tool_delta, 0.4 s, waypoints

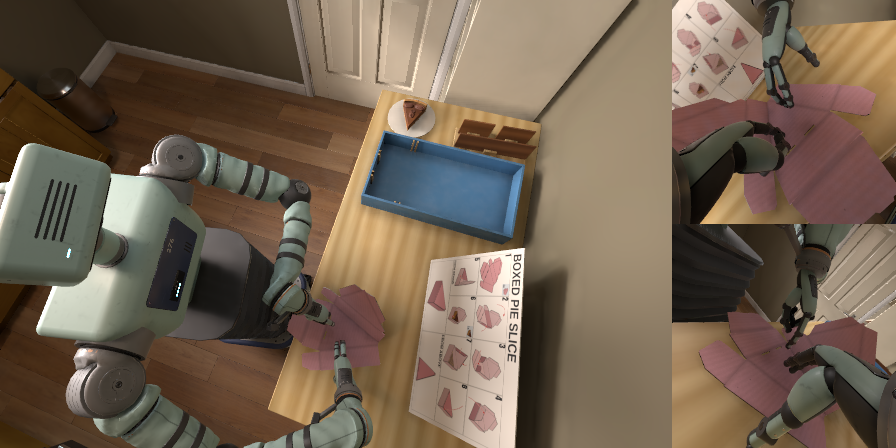R -52 939 -67, -12 99 11, -1 -11 99, 81, tips 13 -10 103, 18 89 104, 3 89 106. L -116 930 61, -17 98 5, -94 -17 30, 0, tips 27 -66 79, 24 -92 102, 4 -34 54. Base. Camera 971, -6 94 34, 100 6 0

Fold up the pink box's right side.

R500501500500500500500t500500500i500500500m500500500 L500496503500500499500t500500501i500499500m500500501 B500500500
